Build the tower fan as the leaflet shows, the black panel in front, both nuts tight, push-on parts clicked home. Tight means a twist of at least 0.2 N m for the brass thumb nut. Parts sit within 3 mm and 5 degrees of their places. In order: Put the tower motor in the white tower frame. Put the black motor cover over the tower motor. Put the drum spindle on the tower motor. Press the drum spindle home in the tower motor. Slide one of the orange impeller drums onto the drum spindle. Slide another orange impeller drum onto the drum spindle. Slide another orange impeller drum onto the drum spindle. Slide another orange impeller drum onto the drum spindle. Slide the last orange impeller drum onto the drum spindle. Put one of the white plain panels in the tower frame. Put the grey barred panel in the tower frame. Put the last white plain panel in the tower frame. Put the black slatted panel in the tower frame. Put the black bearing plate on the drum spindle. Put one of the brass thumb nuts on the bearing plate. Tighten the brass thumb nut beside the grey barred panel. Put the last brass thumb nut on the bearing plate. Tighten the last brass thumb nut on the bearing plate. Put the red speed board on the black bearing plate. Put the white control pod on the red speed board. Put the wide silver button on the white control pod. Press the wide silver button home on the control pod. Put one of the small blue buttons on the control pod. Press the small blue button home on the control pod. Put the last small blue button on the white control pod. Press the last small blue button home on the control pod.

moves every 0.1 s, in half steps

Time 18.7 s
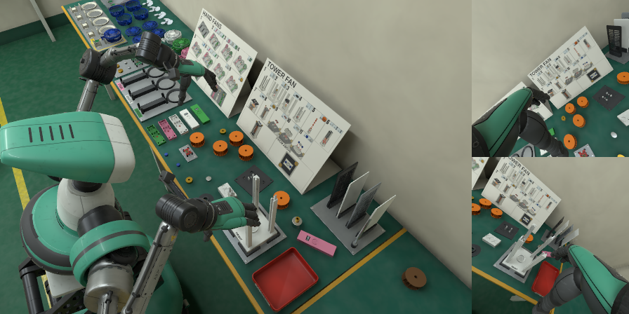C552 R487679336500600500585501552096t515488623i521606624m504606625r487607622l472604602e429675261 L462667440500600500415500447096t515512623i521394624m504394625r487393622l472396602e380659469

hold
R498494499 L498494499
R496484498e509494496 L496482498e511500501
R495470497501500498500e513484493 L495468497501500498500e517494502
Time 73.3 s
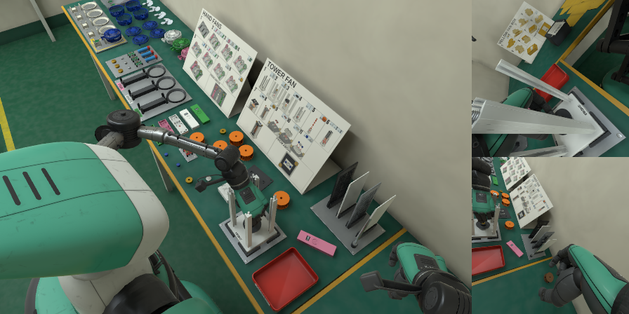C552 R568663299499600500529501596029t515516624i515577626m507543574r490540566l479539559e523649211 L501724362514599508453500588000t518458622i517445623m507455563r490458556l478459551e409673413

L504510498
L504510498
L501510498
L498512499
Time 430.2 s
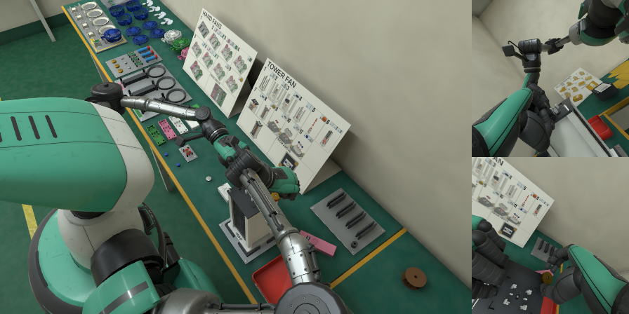C552 R519684360499600499587501550030t515523624i524568626m506568626r490540559l478541554e520618266 L494687372539571441462571559000t521456580i517450625m506457575r490460566l478461560e391671443

R507498504502404501500t500501500r500500503 Li499498500
R506498506502404501500t500503500r500500502l500500502
R504500505503406499500r500500502l500500502
R501500503503408499500t500503500r500500502
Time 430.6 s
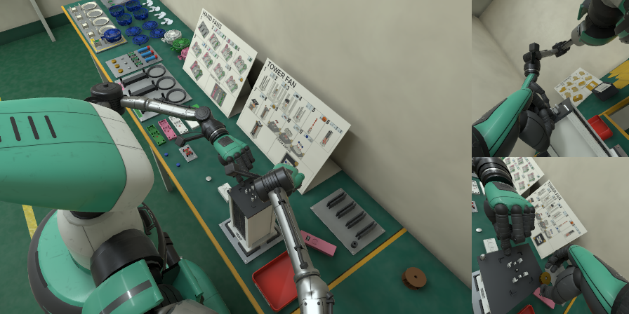C552 R519684361500600498533501594031t515523625i523568626m506568626r490540563l478540558e520627254 L494687372539571441462571559000t521456580i517450625m506457575r490460566l478461560e391671443

R498502499502422501500r500500502e505528489
R498506496502438501500t500504500r500500502l501499501
R499504497502462501500
hold
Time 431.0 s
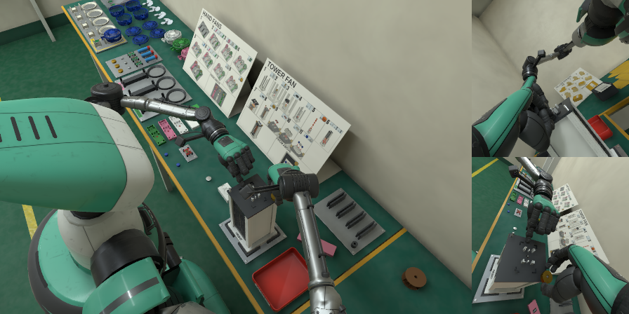C552 R518685360501600499487501599028t515525625i523568626m506568626r490540566l479539560e521632253 L494687372539571441462571559000t521456580i517450625m506457575r490460566l478461560e391671443

hold
hold
R503502499501500503500i500493500m500495500
R502504497
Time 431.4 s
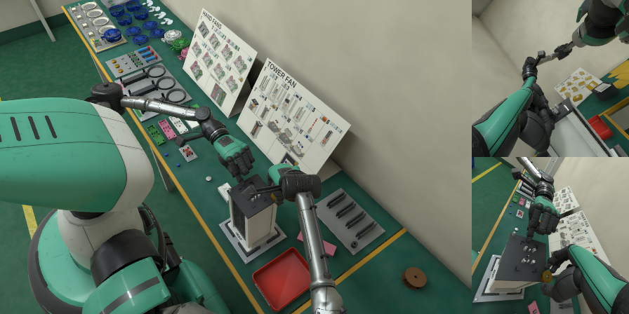C552 R518685360500600500486500599024t515526625i523565626m506565626r490540566l479539560e521633253 L494687372539571441462571559000t521456580i517450625m506457575r490460566l478461560e391671443

R501502498501500503500i500493500m500494500
R501502498i500493500m500494500
Ri500493500m500494500
Ri500498499m500494500
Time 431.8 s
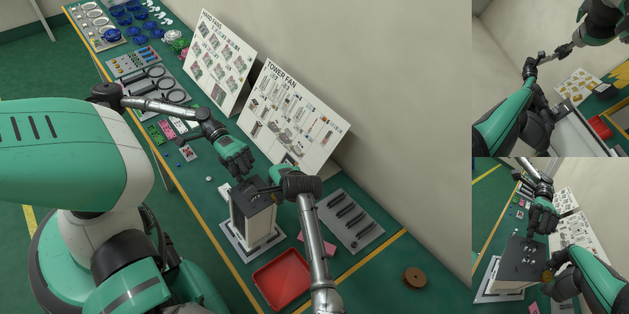C552 R518685360499600500486500599019t515526625i524560627m506559626r490540566l479539560e521633252 L494687372539571441462571559000t521456580i517449625m506457575r490460566l478461560e391671443

Rt500503499i500495498m500499499
Rt501514497i499490497m500495497r500501499l500500498 Li499498500
Rt502524493i497485495m500491495r500500497
Rt504530489i496482493m499487493l501500497
Rr500500497
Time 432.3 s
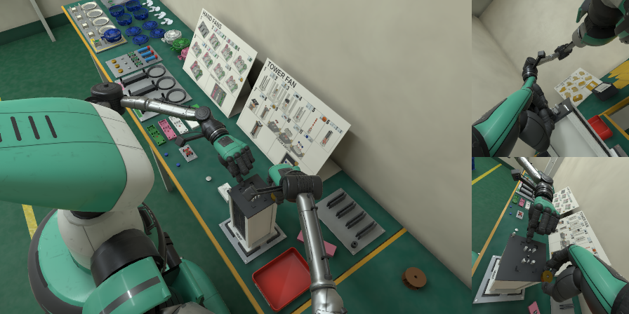C552 R518685360499600500486500599015t514528624i524559626m506558625r490540564l479539558e521633252 L494687372539571441462571559000t521456580i517449625m506457575r490460566l478461560e391671443

Rt505529489i496481492m500487493r500500497l501501497
Rm500487494r500500497
R503504499498506499500m500487494r500500497l500500498
R502504501498512499500r500501497l500500498
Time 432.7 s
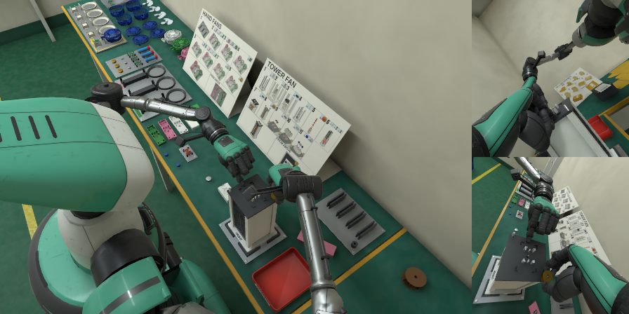C552 R518685360499600500488500599014t514529624i525559626m506557625r490540560l479540555e521633252 L494687372539571441462571559000t521456580i517449625m506457575r490460566l478461560e391671443

R503504499500522500500
R503504499500532500500i496482493r500501498l500501498e493482493
R503504499500536500500
R503504499497536501500
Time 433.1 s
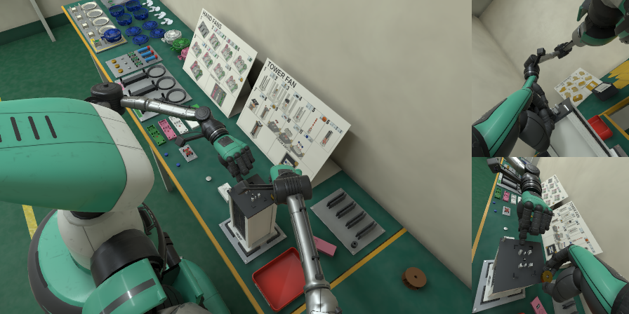C552 R518685360500600501508499600014t512528624i526557626m507557625r490541558l479540552e520630251 L494687372539571441462571559000t521456580i517449625m506457575r490460566l478461560e391671443

R501504498497534501500t508530488r500501499l500501499
R501504498500534500500
R501504498500536500500
R501504498500536500500t509530489r499501499l500501499
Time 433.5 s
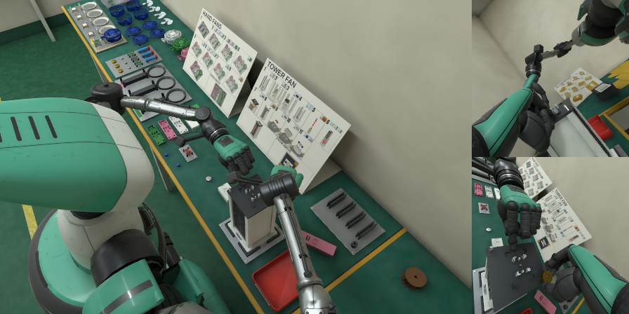C552 R518685360500600500533500594014t512528624i526557626m507558625r490542557l478541551e520628252 L494687372539571441462571559000t521456580i517450625m506457575r490460566l478461560e391671443

R501504498499536502500
R500504500497536501500e501476517
R500504500498530499500
R500504500500522500500
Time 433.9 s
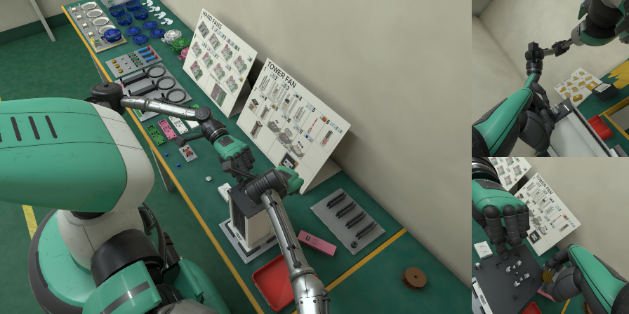C552 R519685360500600500556500583014t514528624i526558626m507557625r490542556l478542551e520624255 L494687372539571441462571560000t521456580i517450625m506457575r490460566l478461560e391671443

R500504500500512500500
Rt509530488i494482492r500501500
R500504500499502502500
hold
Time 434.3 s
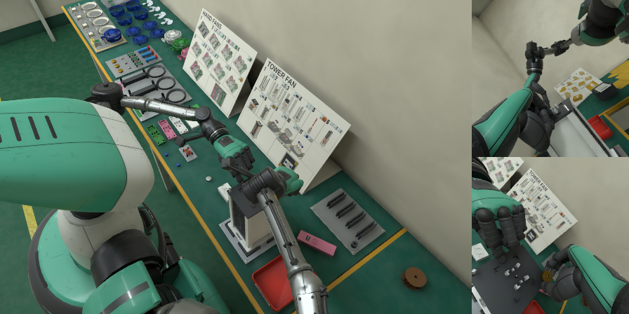C552 R519685360500600500560500580015t516528624i523559626m507556625r490543556l478542551e520624256 L494687372539571441462571559000t521456580i517450625m506457575r490460566l478461560e391671443

hold
R499502502t503523492i499484494m499492496
Rt500508498i500494498m500498499
Rt498500500i499500500m500501500
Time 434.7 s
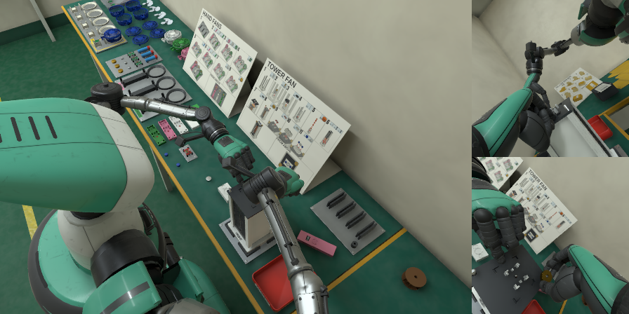C552 R519685359499600500561500580015t518527624i524560627m506555624r490543556l478542551e520624256 L494687372539571441462571560000t521456580i517450625m506457575r490460566l478461560e391671443

R497500501t499499500i499501500m500502500
Rt499499500i499502500m500502500
R499500502t500498500i500502500m500502500
Rt499495500i499506499m501507500r500499501l500499501
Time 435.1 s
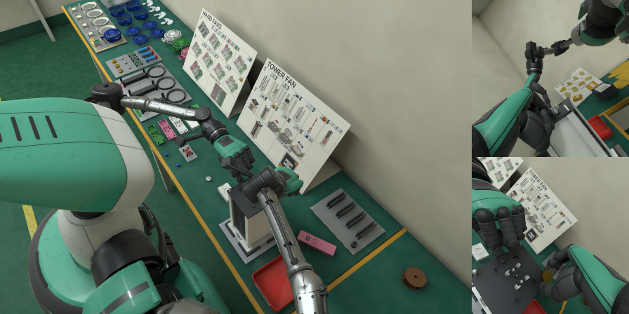C552 R518685360499600500561500580020t517525625i522563627m506559625r490543556l478542551e520624256 L494687372539571441462571559000t521456580i517450625m506457575r490460566l478461560e391671443

Rt499492500i500510499m500513500r500500503l501497503
Rt498497500i501507499m500512500r500499504l501498505
Rt499501499m500506500r500497505l501499503
Rt499503500i501500500m500500501r500498505l500501504
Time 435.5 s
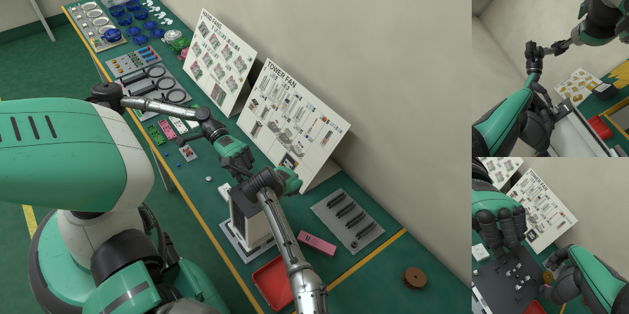C552 R518685360499600500560500580036t516521624i523571626m507572625r490541560l478540555e520624256 L494687372539571441462571559000t521456580i517449625m506457575r490460566l478461560e391671443

Rm500499500r500499505l500500503
R503500499500498500500t499503500i501497500m500498500r500500504l501499504
R506500502501494498500t500504499i500497499m500498499r500500502l501499502
R508500503499486497500t501511498i500494499m499494499r500500499l501500500
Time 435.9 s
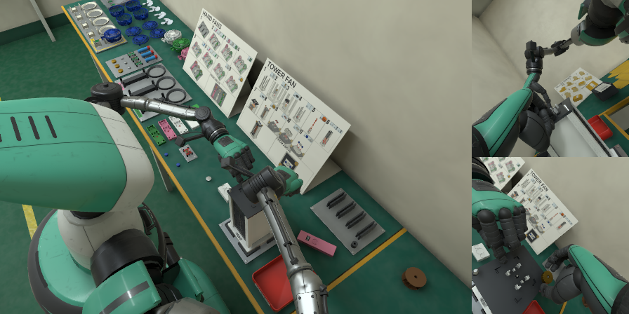C552 R518684360500600500559500581030t515524624i524569625m507570625r490540566l479539559e520624256 L494687372539571441462571559000t521456580i517449625m506457575r490460566l478461560e391671443

R507498504498470499500t500502500i500498500m500499500r500500501l500500501
R504496505500452500500t500508498i500496499m500497499r500500499l500500499
R505496503502432501500t499500500i500502500m500502500r500500501l500500501
R505498503502420501500m500501501e503524485
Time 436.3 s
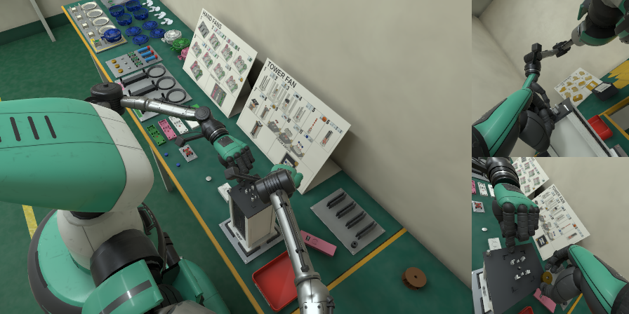C552 R518684360500600499528501596026t517525624i524565624m506567624r490540565l479539559e520628253 L494687372539571441462571560000t521456580i517449625m506457575r490460566l478461560e391671443

R506500502503428499500i500503501
R503502499503442499500t498502500
R501502498502466501500
Rt499502500
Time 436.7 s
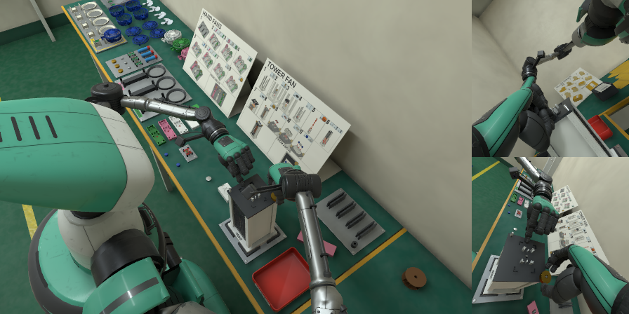C552 R519684361501600500486500599028t515525624i524568625m506568626r490540566l479539560e521632253 L494687372539571441462571559000t521456580i517449625m506457575r490460566l478461560e391671443

Rt500502500
hold
Ri500497500m500497500
R499504497t501501500i500495500m500494500
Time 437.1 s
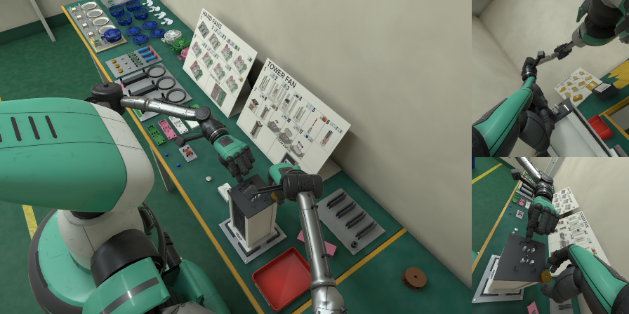C552 R518684360500600500486500599026t514525625i524566626m506566626r490540566l479539560e521632253 L494687372539571441462571559000t521456580i517449625m506457575r490460566l478461560e391671443

R498504496499500502500t501500500i500495500
Ri500494500m500494500
R500502500i500495500m500494500
Ri500494500m500494500
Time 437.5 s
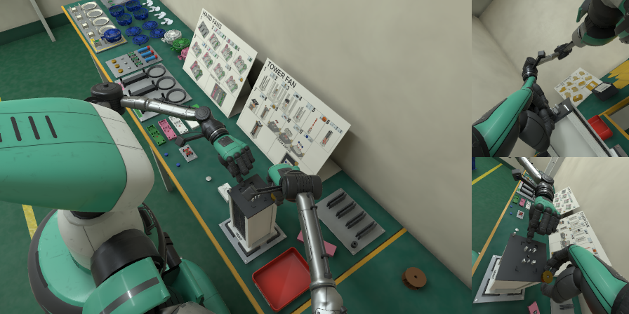C552 R518685360500600500486500599020t515525625i524560626m506559626r490540566l479539560e521632252 L494687372539571441462571559000t521456580i517449625m506457575r490460566l478461560e391671443

Ri500499500m500494500
Rt501512497i499495498m500496497r500500499l500500499 Li500499500
Rt502523494i498490496m499492495r500500497l501500497
Rt503530489i498486494m499488492
Rt503525491i498488495m499489494r500500497l501501497
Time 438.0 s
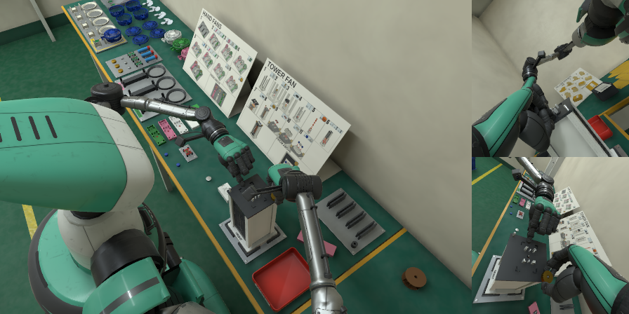C552 R518685360500600500486500599015t515528624i524559625m506557625r490540564l479539557e521632253 L494687372539571441462571559000t521456580i517450625m506457575r490460566l478461560e391671443

Rt503526491i497486495m499488494r500500497
Rt503527490i497486494r500500497l500500498
Rt503520494i498489496m500491496r500500497l500500498
R503500499500506500500t503519494m500492496r500500497l500500498
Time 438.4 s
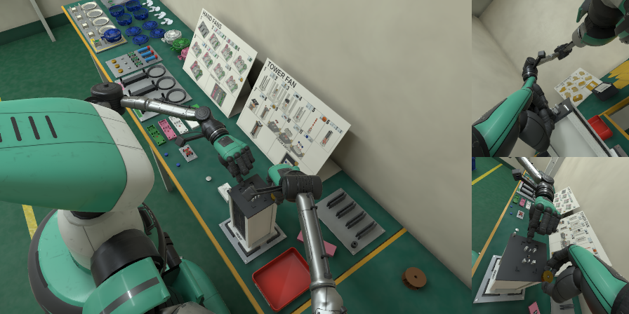C552 R518685360500600500486500599015t514528624i524559625m506557625r490540560l479540554e521632252 L494687372539571441462571559000t521456580i517450625m506457575r490460566l478461560e391671443

R503500499500514500500t503522493i498488496m500490495l500501498
R503500499500522500500t503520494i498489496m499491496r500501497l500501498
R503500499500530500500t503519494i498490496l500501498 Li499498500
R503500499500534500500e493480500
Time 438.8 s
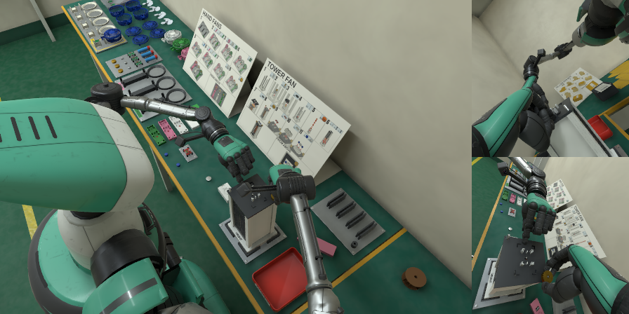C552 R518685360500600500501500600015t514528624i524559625m506558625r490541557l478541552e520631252 L494687372539571441462571559000t521456580i517450625m506457575r490460566l478461560e391671443

R503500499500536500500t504519494r500501499l500501499
R503500499498536499500
R503500499500534500500
R503500499500534500500t504520494i498489496r499502499
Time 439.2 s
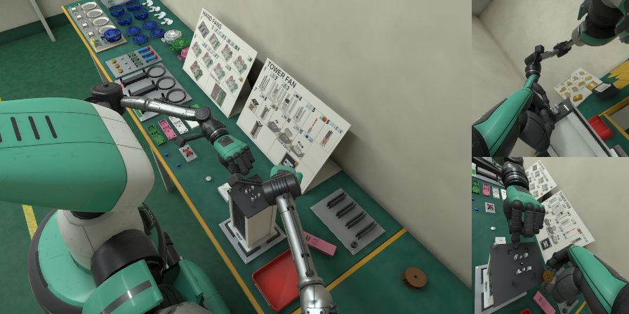C552 R518685360500600500527500596015t515528624i524559625m506557625r490542556l478542551e519628252 L494687372539571441462571559000t521456580i517450625m506457575r490460566l478461560e391671443

R503500499500534500500t503519495
R503500499499536502500
R503500499499534502500t503519494m500492496
R503502499500528500500e498480518
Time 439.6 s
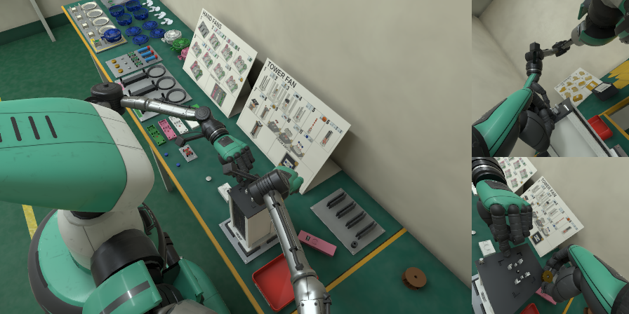C552 R518685360499600500551500586015t514528624i524559625m506557625r490543556l478542551e520625254 L494687372539571441462571559000t521456580i517450625m506457575r490460566l478461560e391671443

R500502500500522500500
R500500500500514500500t505521493
Rt507524492i497488495m499489494
Rt508526491i497487495m499487494 L503510495
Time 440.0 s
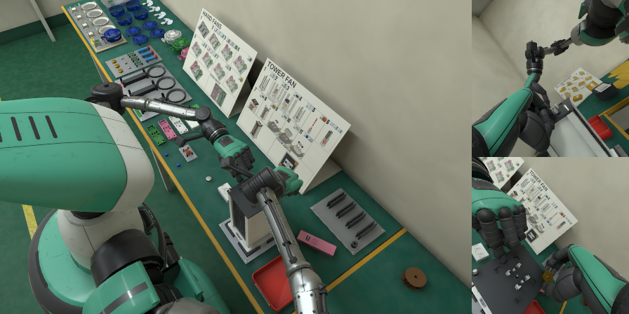C552 R518685360500600500560500580015t512528624i524559625m506558625r490543556l478542551e519623256 L494687372539571441462571559000t521456580i517450625m506457575r490460566l478461560e391671443

Rt509527490i497486494m499487493
Ri497486495
R503500499499506502500
R503500499499514502500
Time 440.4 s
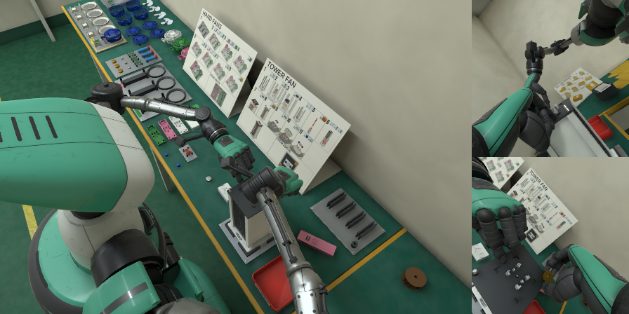C552 R518685360500600500561500579014t512529624i524559625m505557625r490543556l478542551e519622257 L494687372539571441462571560000t521456580i517450625m506457575r490460566l478461560e391671443

R503500499500524500500
R503502499500530500500 Li499497500
R502502501500534500500i497484494m500489495
R502502501500536500500
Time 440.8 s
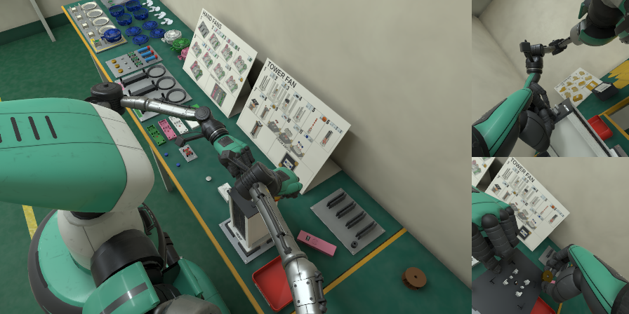C552 R519685359500600500576500565014t515528624i524559626m505557624r490543556l478542551e520620261 L494687371539571441462571560000t521456580i517450625m506457575r490460566l478461560e391671443

R502502501500536500500
R502502501499536502500e498480539 Li499497500
R502502501499536502500 Li499497500
R501502503498534499500 Li499496500
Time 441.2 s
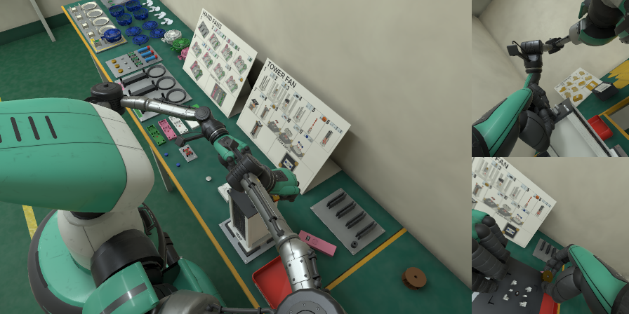C552 R519685359499600500590501543015t515528624i524559626m505557625r490543556l478542551e520616268 L494687371539571441462571560000t521456580i517450625m506457575r490460566l478461560e391671443

R501502503498534499500
R502502501500534500500
R502502501500530500500
R501502503499524502500e496488528
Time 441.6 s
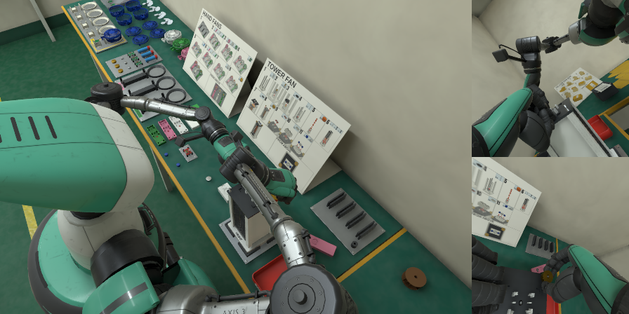C552 R519685359500600500598500520015t515528624i524559626m505557625r490543556l478542551e519614275 L494687372539571441462571560000t521456580i517450625m506457575r490460566l478461560e391671443

R501502503499514502500
hold
hold
R502504501500506500500
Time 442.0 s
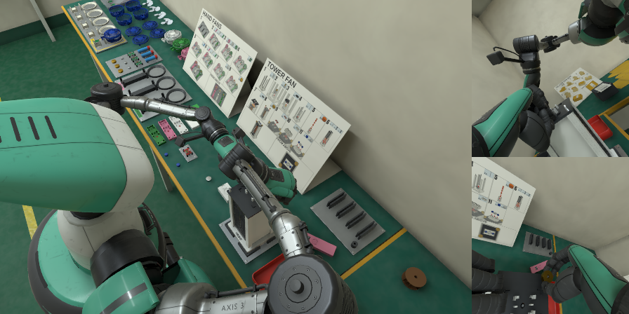C552 R518685359499600500599501514015t515528624i524559626m505557625r490543556l478542551e519613277 L494687371539571441462571560000t521456580i517450625m506457575r490460566l478461560e391671443

R503504499500512500500
R502504501500520500500
R502504501500528500500 Li499496500
R502504501500530500500
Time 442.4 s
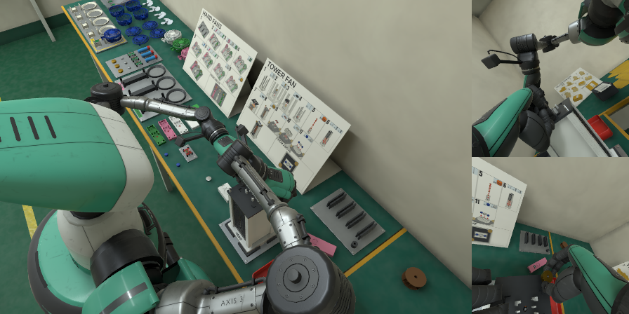C552 R518685359500600501600500500014t515529624i524559626m505557625r490543556l478542551e519612281 L494687372539571441462571560000t521456580i517450625m506457575r490460566l478461560e391671443

R502504501499532502500
R503504502497532501500
R503504502498532499500i497483493e493492533
R503504502500530500500
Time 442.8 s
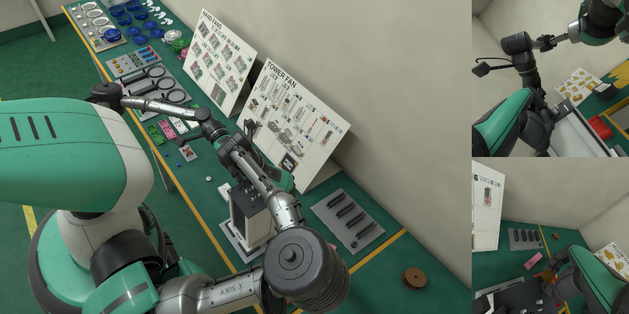C552 R518685359500600500597500477014t514528624i524559626m505557625r490543556l478542551e518611287 L494687372539571441462571560000t521456580i517450625m506457575r490460566l478461560e391671443

R503504502500530500500
R503504502499532502500
R503504502499532502500
R503504502500526500500
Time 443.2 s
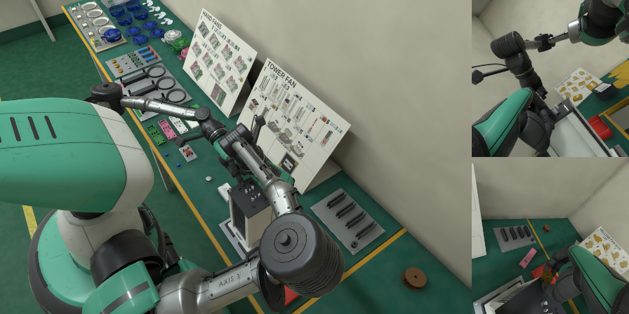C552 R518685359500600500589500455014t513528624i525559625m505557625r490543556l478542551e517612292 L494687372539571441462571560000t521456580i517449625m506457575r490460566l478461560e391671443

R503504502500520500500
R503504502500512500500
L505512496
R505504503t509527490i496483493
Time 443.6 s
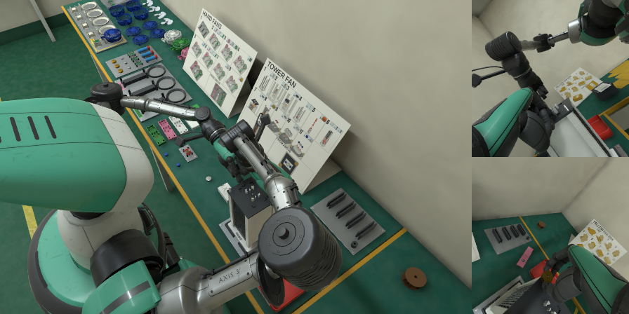C552 R518685359500600500585500447014t513528624i525559625m505557625r490543556l478542551e517612294 L494687372539571441462571560000t521456580i517449625m506457575r490460566l478461560e391671443

hold
Rt507521493i497487495m500492496
R507502504500494500500t502507499i499496499m500497499
R507502504500486500500t500499500i500501500m500501500
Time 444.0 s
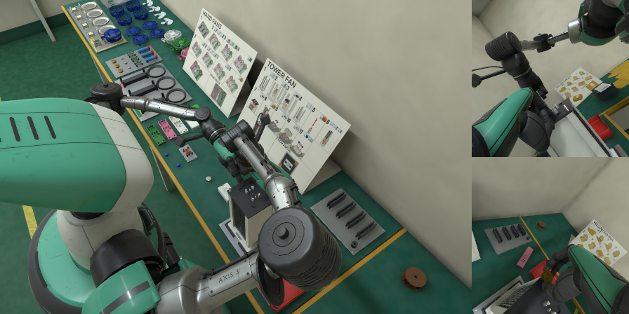C552 R518685359500600500586500449015t513528624i524559626m505557625r490543556l478542551e517612294 L494687372539571441462571560000t521456580i517449625m506457575r490460566l478461560e391671443

R505500503500468500500t500499500m500501500e499492480
R503500502500448500500t500499500i500502500m500502500
R504498500499420502500t500499500i500502500m500502500
R506496499502396501500t500496500i500507500m500507500r500499501l500499501e513514399
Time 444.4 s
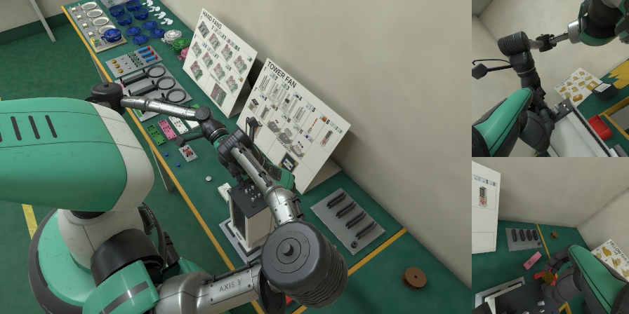C552 R519684360500600499599500485021t513525624i524561626m505561626r490543556l478542551e518612285 L494687372539571441462571559000t521456580i517449625m506457575r490460566l478461560e391671443

R507496497502386501500t501496500i500507500m501509499r500499502
R508498498500384500500t501497500m501507500r500498506l500499504e508542381 Li500498500
R511498502501386498500t501498500m501503500r500499504l501497505
R508498505503392499500t501502500r500499506l501498505
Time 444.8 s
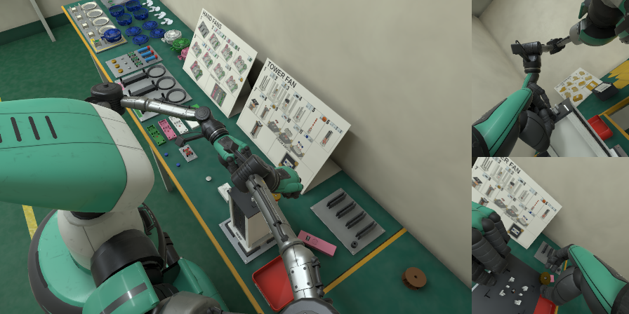C552 R520684360500600498577501564033t515521624i524568626m506569625r490541560l478540555e520620262 L494687372539571441462571559000t521456580i517449625m506457575r490460566l478461560e391671443

R506498506502400501500t500503500r500499505l501499504e498544437
R502500504502406501500t500503500e499536461
R501502503503412502500t500503500r500500502
R497506498503420502500t500503500l500500501
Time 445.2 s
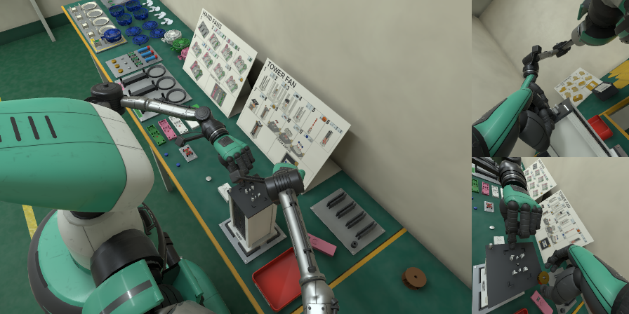C552 R520684361501600499516501599031t515523625i524568626m506569625r490540565l479539559e520628253 L494687372539571441462571560000t521456580i517449625m506457575r490460566l478461560e391671443

R496508495502436501500t500503500 Li499498500
R498506496502464501500t500501500
Rt500501500
hold
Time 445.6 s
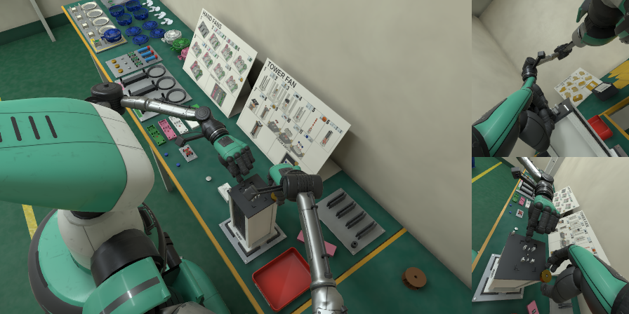C552 R519685360501600500486500599028t515525625i524568626m506569625r490540566l478539559e521633253 L494687372539571441462571559000t521456580i517449625m506457575r490460566l478461560e391671443

hold
R499500497t500504500i499495500m500496500
R496500495501500503500t500505500i499494500m500495500
Rt500505500i500494500m500495500
Rt500499500i500494500m500495500
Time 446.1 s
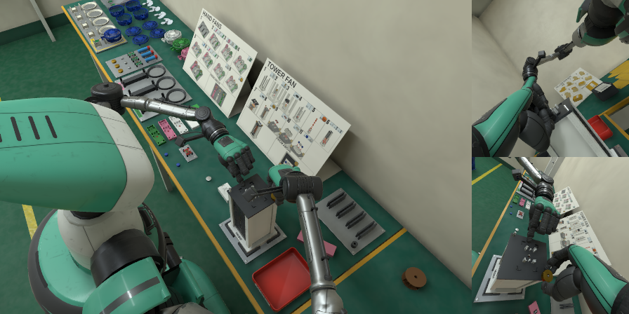C552 R518685359499600500486500599020t514528625i524563626m506564625r490540566l478539559e521633252 L494687372539571441462571560000t521456580i517450625m506457575r490460566l478461560e391671443

Ri500499500m500495500
Rm500495500
Rt501507498i499495498m500498499
Rt502518495i499489497m499495497r500500498l501501498
Rt503523493i498487496m499492495r500500497
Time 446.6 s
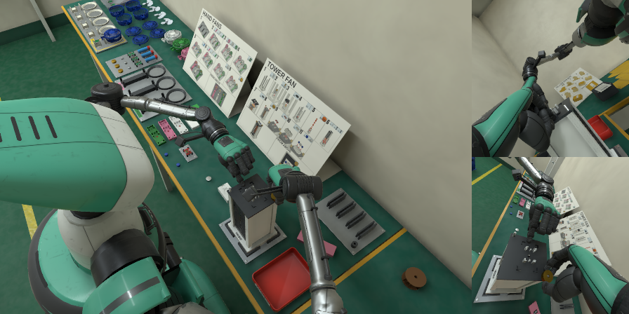C552 R518685360499600500486500599016t514529624i524561626m506560625r490540565l479539558e521633252 L494687372539571441462571559000t521456580i517449625m506457575r490460566l478461560e391671443

Rr500500497l501501497
Rr500500497
Rt504520494m500492497r500500497l500500498
Rr500500497l500500498
R503502499500506500500e497490501
